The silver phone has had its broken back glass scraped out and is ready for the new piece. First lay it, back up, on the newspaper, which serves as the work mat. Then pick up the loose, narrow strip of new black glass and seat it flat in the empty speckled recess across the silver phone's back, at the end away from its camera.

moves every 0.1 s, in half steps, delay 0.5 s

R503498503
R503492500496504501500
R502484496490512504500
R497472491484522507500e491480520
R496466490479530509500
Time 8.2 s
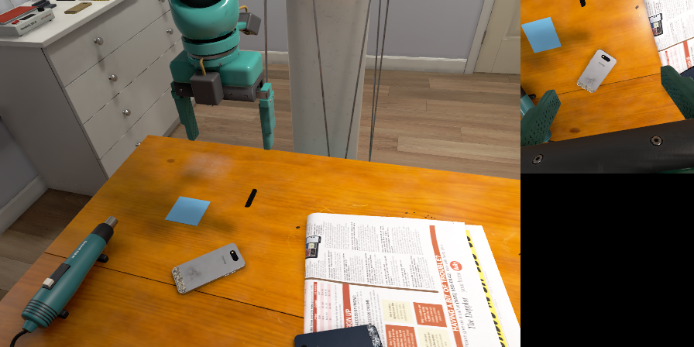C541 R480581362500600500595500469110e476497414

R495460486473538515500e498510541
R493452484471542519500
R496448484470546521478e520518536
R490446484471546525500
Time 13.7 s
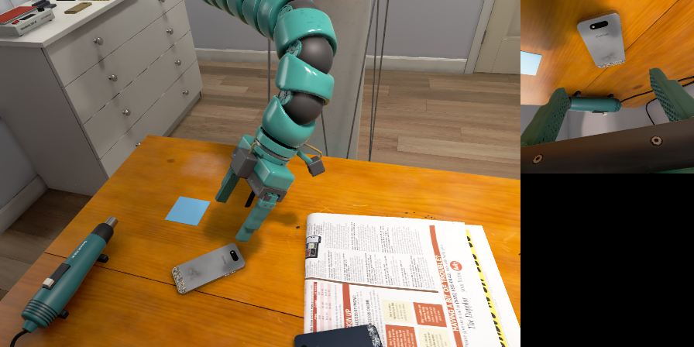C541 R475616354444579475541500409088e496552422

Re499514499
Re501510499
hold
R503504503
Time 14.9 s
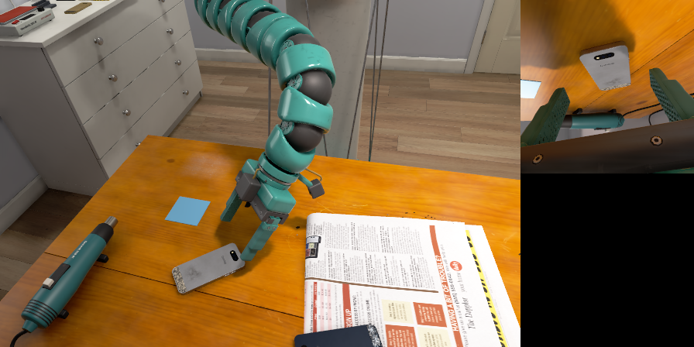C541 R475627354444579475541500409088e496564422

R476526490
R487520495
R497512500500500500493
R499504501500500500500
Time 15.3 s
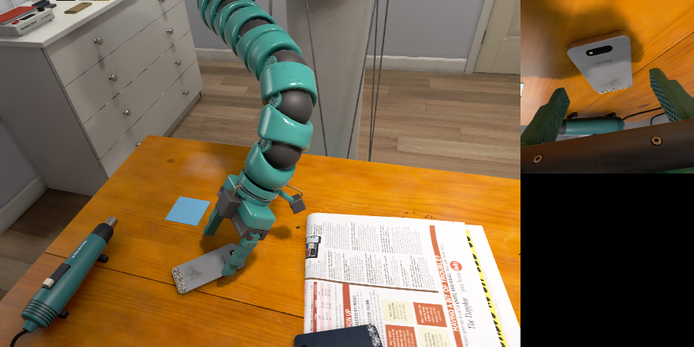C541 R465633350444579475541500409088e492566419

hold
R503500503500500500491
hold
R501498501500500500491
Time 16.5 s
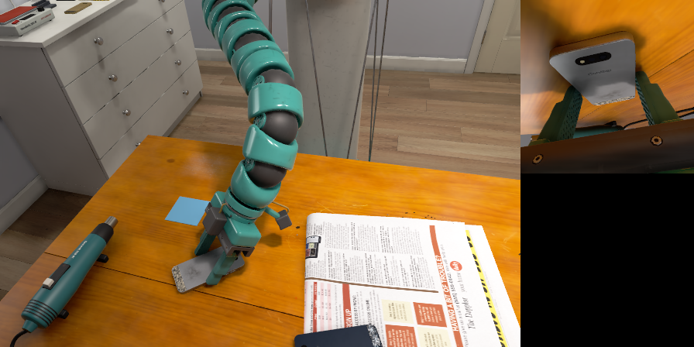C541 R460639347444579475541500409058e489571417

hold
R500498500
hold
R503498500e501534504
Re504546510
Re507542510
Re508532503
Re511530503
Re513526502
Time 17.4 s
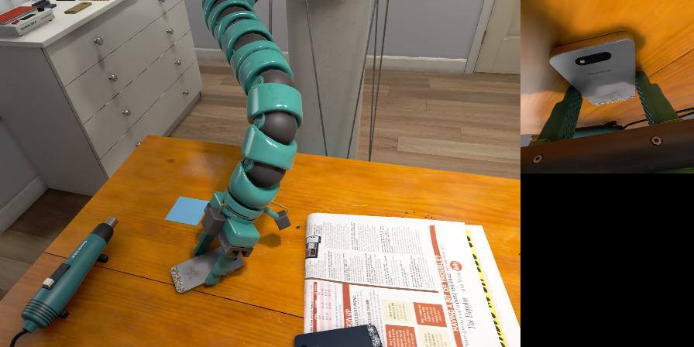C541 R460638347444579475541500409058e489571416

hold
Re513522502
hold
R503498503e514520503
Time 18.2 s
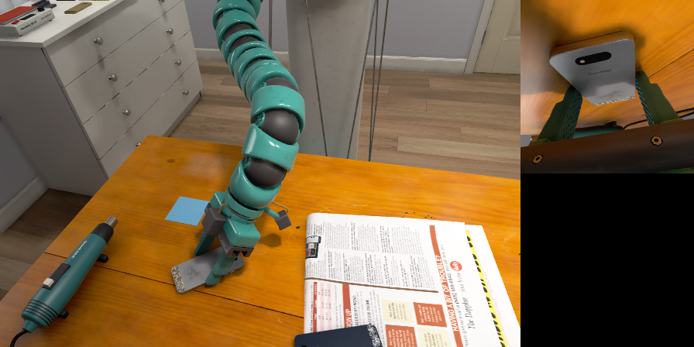C541 R460639347444579475541500409058e492585419

R523456498500466500500e501512524
R535458497500452500500e505520537
R544462500500444500500
R552466500499440501500
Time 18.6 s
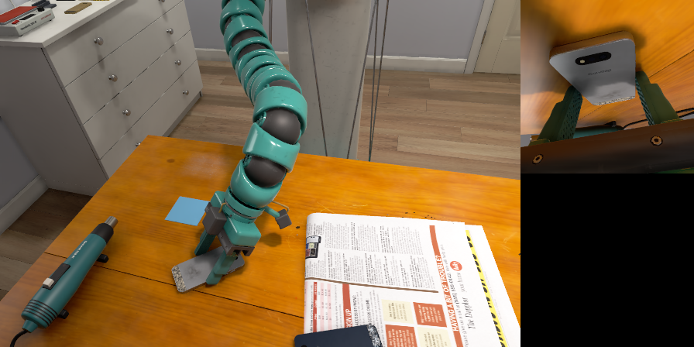C541 R460638348444579474542500409058e495589419

R558474500500438503500
R561478500501438501500
R565486501500438500500
R565486501499438499500
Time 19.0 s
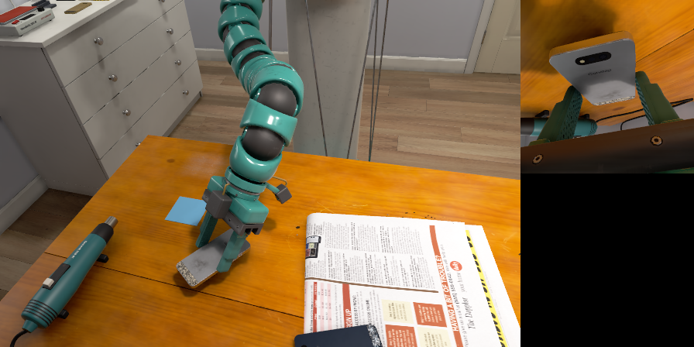C541 R466629347454579460566500425058e496593425

R568490504500438500500
R568494507500438500500
R569498509500436500500e476500504
R568498510500436500500
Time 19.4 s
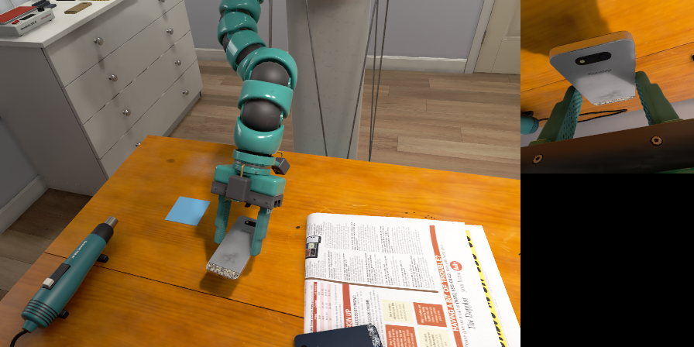C541 R478625347476579444592500461058e498595433

R566500511500438500500e462496489
R568502513500438500500e457494481
R565504513500436500500e447490476
R566506514500436500500e438476473
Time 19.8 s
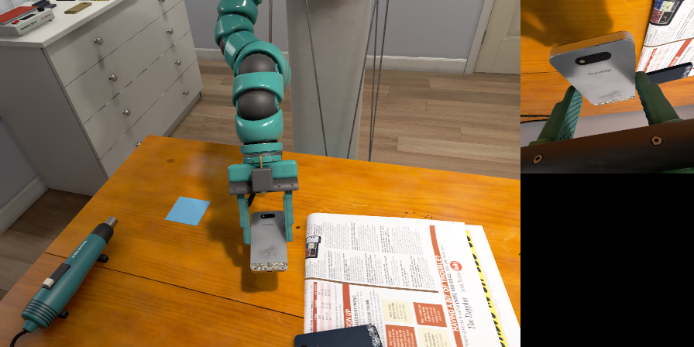C541 R492623348504579439600500506058e496594437

R563508517501438499500e433464467
R560512520501438499500e439458459
R558516520501438499500e454454452
R555518520501440499500
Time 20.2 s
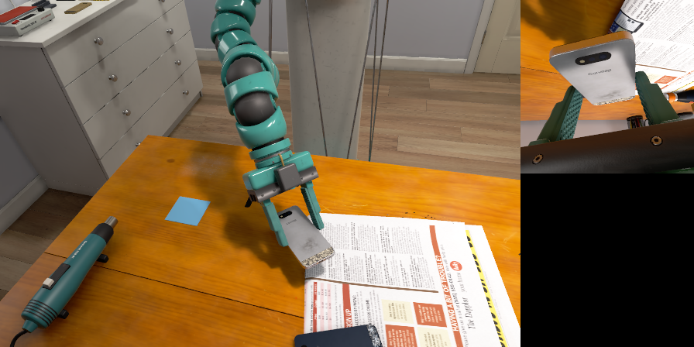C541 R506623349530579447587501550058e489594436

R543516517500448500500
R535514514500458500500
R528518509500468500500
R518520507500478500500
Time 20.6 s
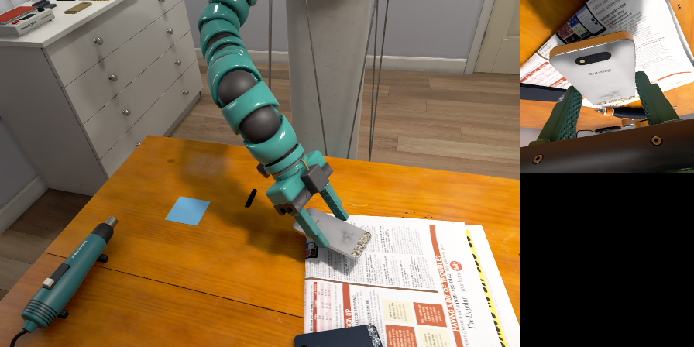C541 R518625352549579463560500580058e477587429

R508508503
R503502503
hold
hold
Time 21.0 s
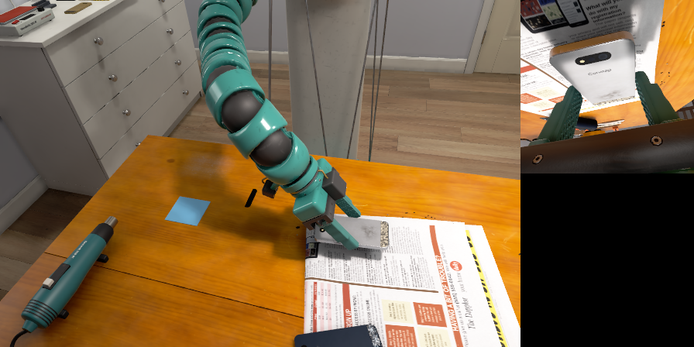C541 R529630356560579487522500598058e475578419

hold
R503508503
R503516503
R503520503
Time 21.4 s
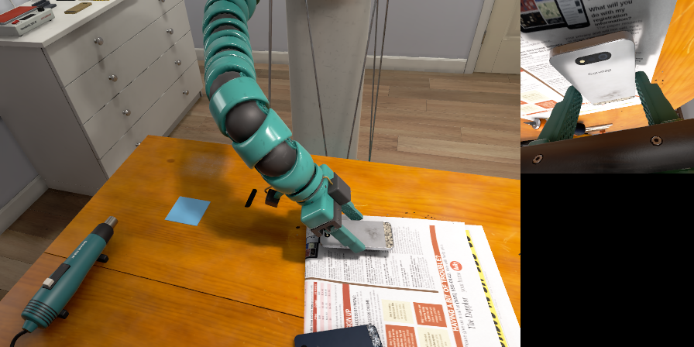C541 R530632356561579491515500599058e477577416

R501518501
R501514501
R501510501
hold
R501502501500500500518
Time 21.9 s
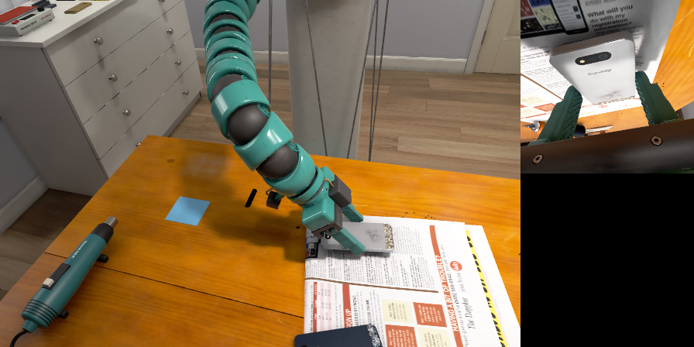C541 R530634356561579491515500599058e478578416

hold
hold
hold
hold
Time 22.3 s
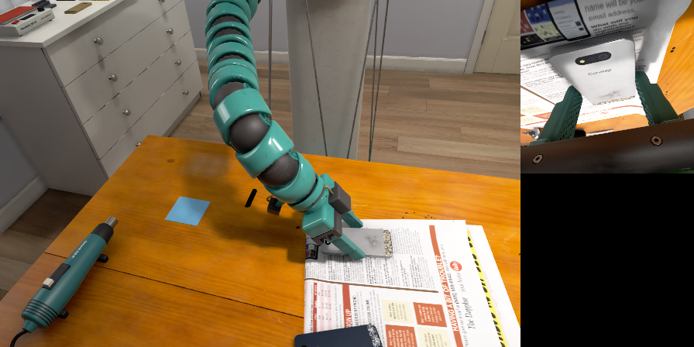C541 R530638356561579491515500599058e478580416

hold
hold
hold
hold
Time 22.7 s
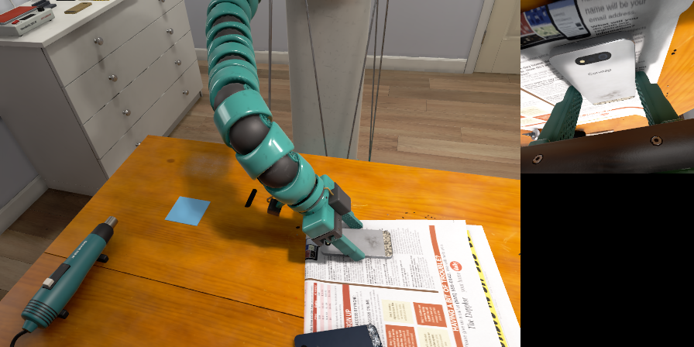C541 R530638356561579491515500599066e478580416

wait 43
R500496503
R500486503e500480497
R503470503e500464497
R503454503e503456497
R501446501e501452499
R501444501e500448497
R503448503e501450499
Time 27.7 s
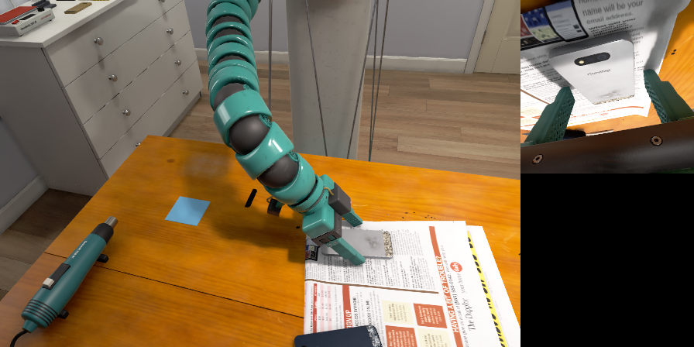C541 R530638356561579491515500599076e478581416

R501452501e501452499
R501454501e501452499
R503454503e501452499
R501454504e501454499
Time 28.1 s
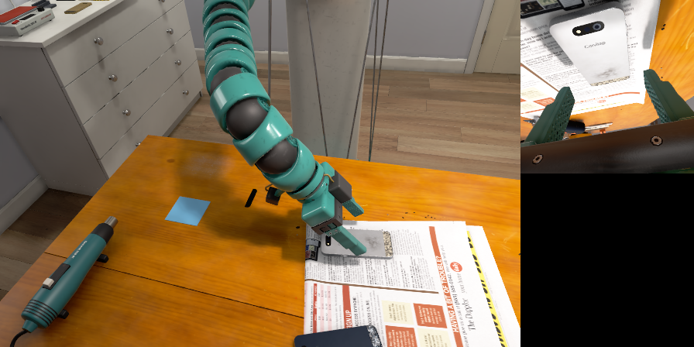C541 R530630356561579491515500599076e478572416

R500456503e501456499
R501462501e503458497
R503474503e503470497
Re500488497
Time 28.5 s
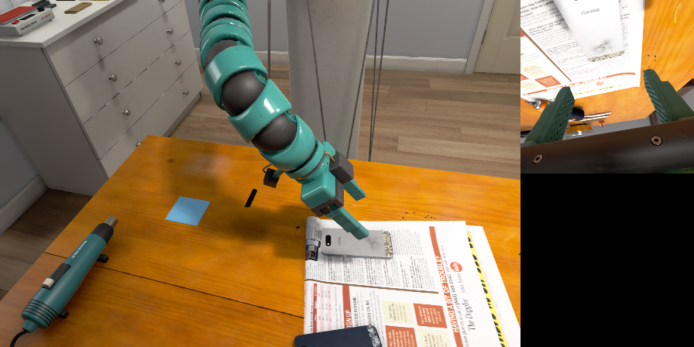C541 R530620356561579491515500599076e478562416

R501498501
hold
hold
hold
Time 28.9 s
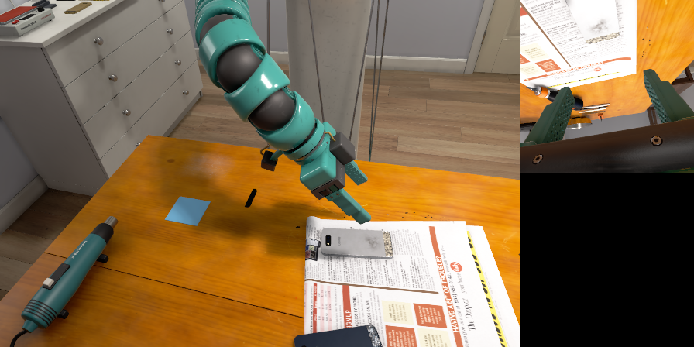C541 R530610356561579491515500599076e478552416

R481504509500502503500
R463510519501508504500
R453512523503520509500
R457512522503532511500
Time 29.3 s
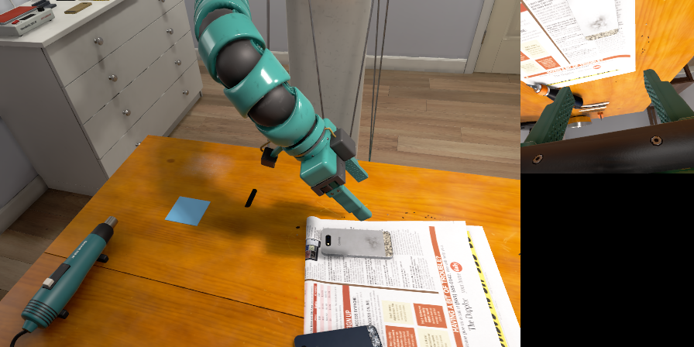C541 R530609356561579491515500599076e478551416

R457512519504540516500
R450514520508548517500e524536560
R441518526509556519460e541534560
R439520528512560519460e550524555
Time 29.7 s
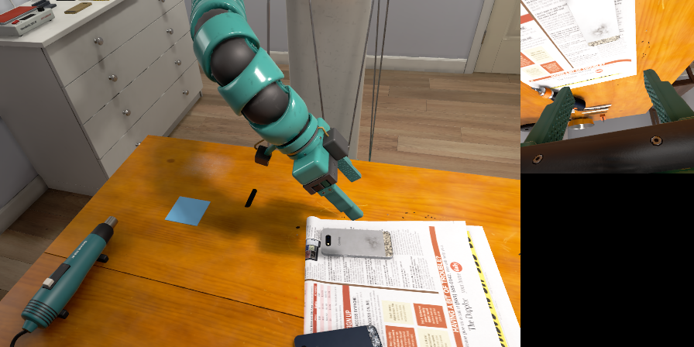C541 R526610358559580489518500598076e475554418

R441518531515558519460e557516542
R444520534517556517465e562516530
R447522534518554516500e566522520
R448524538521554513500e561530506
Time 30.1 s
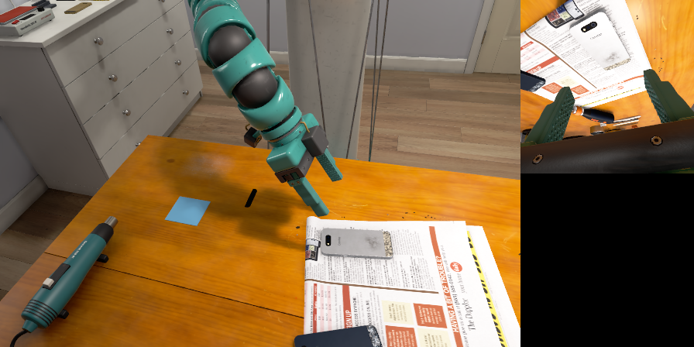C541 R518613361548585479540500592076e476562431

R450522540521554513500e545526498
R452522543521556510500
R454524544522556509500
R454526544524556505500
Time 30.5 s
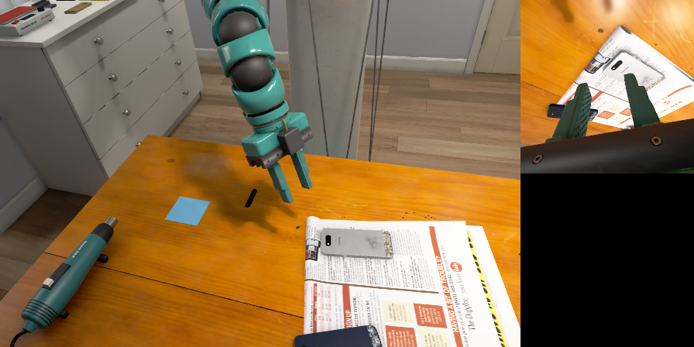C541 R503616368524592470578500562036e488567441

R458526543523554503500e480502494
R465528539521548502500e470496495
R475526532518540499500e468498498
R484524524514530497500e469502496
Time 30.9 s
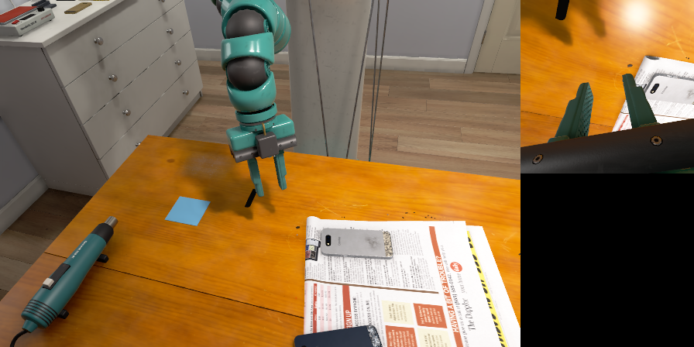C541 R491621376507597478597499525034e497572442

R490520515509522497500e475504497
R497512508504512499500
hold
hold
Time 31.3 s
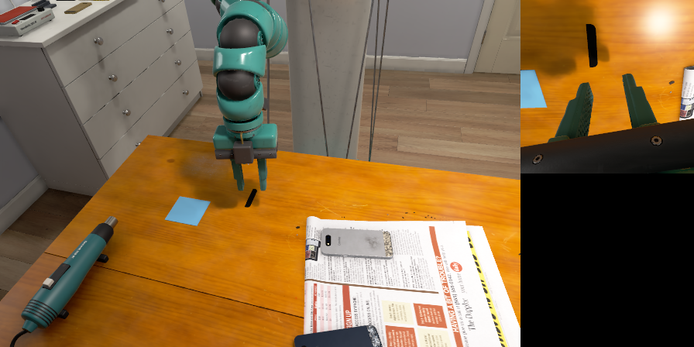C541 R482627385499600493599500486034e494573442

hold
hold
hold
R503498500
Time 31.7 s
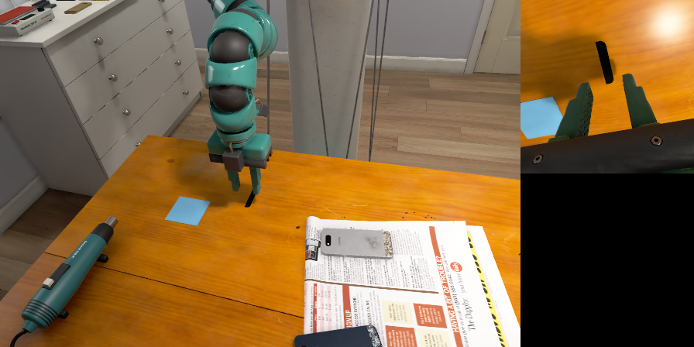C541 R479631388500600500595500469034e490574441

hold
R503500500
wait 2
R504510507500502500485
R504522513
R505530517
R505530514
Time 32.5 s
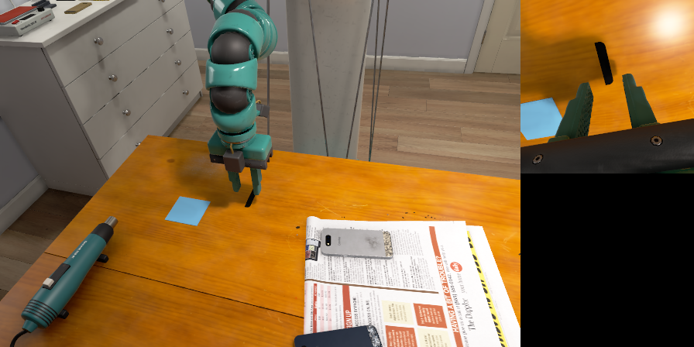C541 R479632388500600500595500469034e490574441

R504524510
R501516504
R501510501
R501506501
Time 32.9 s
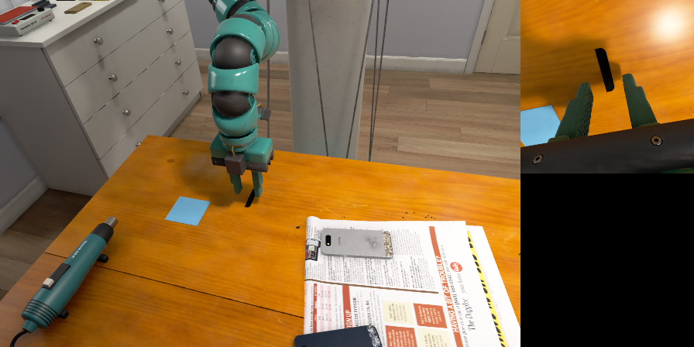C541 R480635390500600501595500468034e491575442

hold
hold
R507504499499500499500
R514506497499498499500
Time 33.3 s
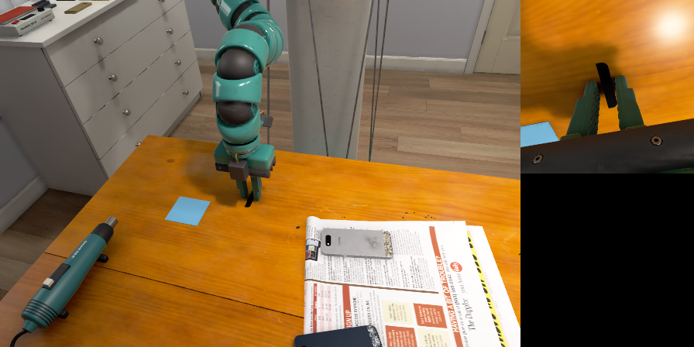C541 R480640391500600501595500468019e493579444

R523508495500492497500
R531508492500484497500
R540508492500476497500e513508496
R548508493499472496500e518510496
R547508494500472497500
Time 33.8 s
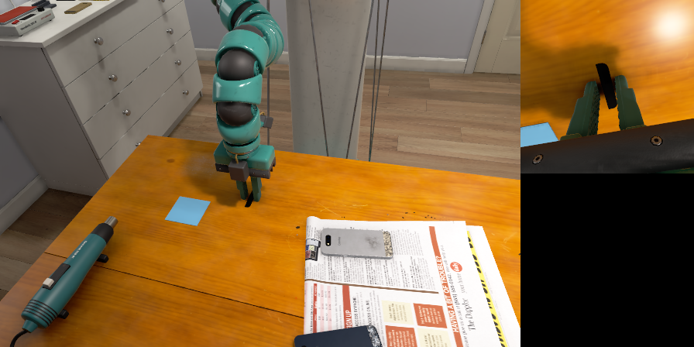C541 R480640391500600500595500468019e493580444

R538508499500472497500
R541508500500472497500
R538508502500474497500
R538508505501474499500
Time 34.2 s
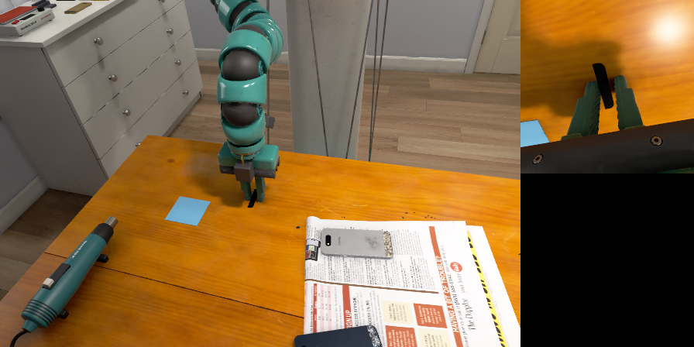C541 R484640390500600500597500477021e494579443

R537508506501472499500e522510506
R535508508501472499500
R537508509500474497500
R537508512501474499500
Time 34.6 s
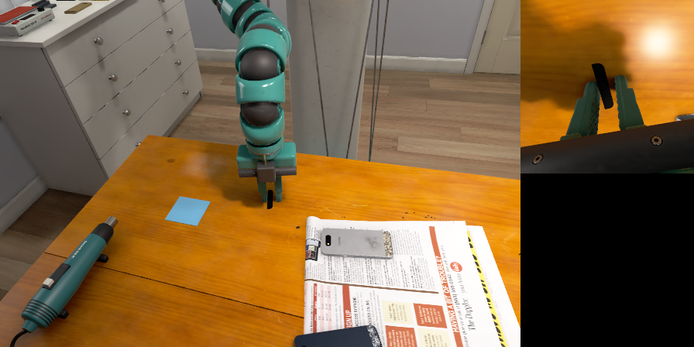C541 R492640389501600500600499496019e497579443

R538508514501474499500e525508512
R535508514501472499500e528514512
R534508515501472499500
R534508518501472499500
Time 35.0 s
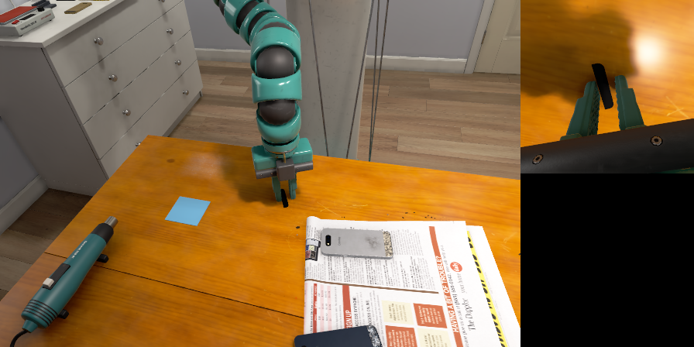C541 R499640390501600500599499516019e502579444

R533508521501474499500
R533508521501474499500
R531508520500474500500
R533508523501474499500e532516516
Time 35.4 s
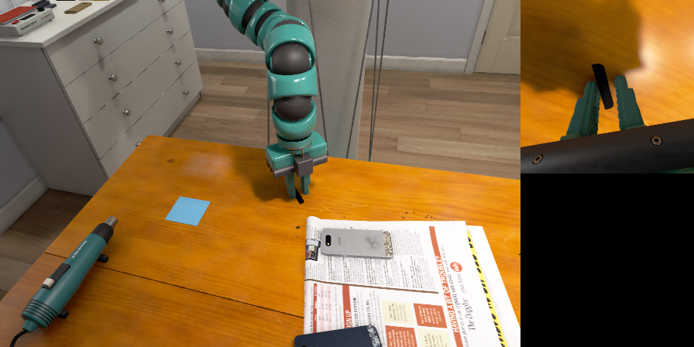C541 R506640392501600500594499534019e508580446

R532508525501474499500
R531508526501480499500
R528508529
R528508526503506500500
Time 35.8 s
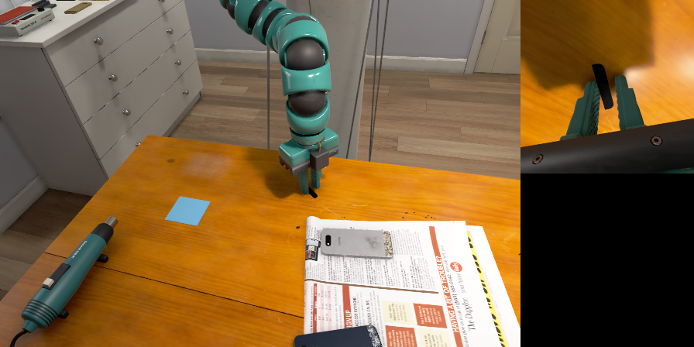C541 R513640395501600500586499552019e513580449

R531508523503518500500
R531508523501524499500
R532508525501526499500
R529508522501524499500
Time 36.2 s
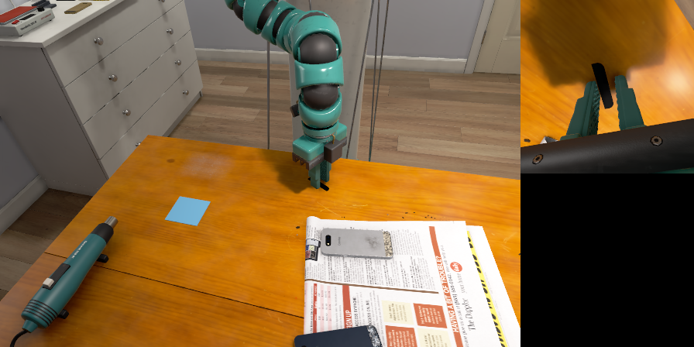C541 R519640399501600500576499565019e520581453

R525508518501520499500
R517508512501512499500
hold
hold
